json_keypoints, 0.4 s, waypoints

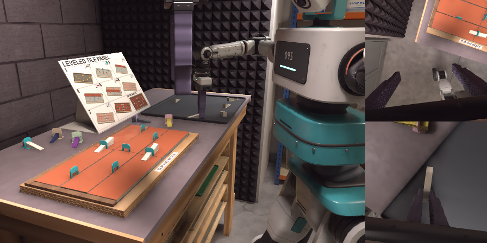R 319 -439 919, 1 0 -100, 12 -99 0, 14. L 458 268 1192, 0 0 -100, 0 -100 0, 128. Base. Camera 490 768 1277, -7 -95 -31, -100 8 -1
{"right": {"points": [318.3, -439.1, 1038.9, 316.9, -421.8, 918.9, 321.1, -455.5, 918.9]}, "left": {"points": [457.5, 267.7, 1312.0, 457.8, 193.6, 1192.0, 457.5, 341.6, 1192.0]}, "base": [0.0, 0.0, 0.000]}

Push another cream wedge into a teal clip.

{"right": {"points": [318.6, -439.4, 1105.4, 317.6, -429.1, 985.4, 320.0, -449.0, 985.4]}, "base": [0.1, 0.1, 0.000]}
